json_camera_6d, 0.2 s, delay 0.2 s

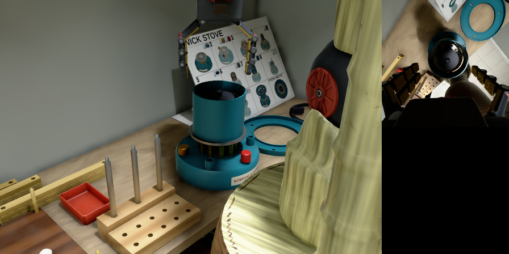R 57 -121 887, 0 88 48, 100 -1 2, 128. Camera 564, -1 -89 -46
{"arm": {"position": [0.057, -0.121, 0.887], "rotation": [-0.018, -0.481, 0.876, 1.000, -0.007, 0.017], "gripper": 0.128}}

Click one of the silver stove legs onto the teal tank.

{"arm": {"position": [0.001, -0.094, 0.825], "rotation": [-0.129, -0.468, 0.874, 0.992, -0.061, 0.114], "gripper": 0.073}}
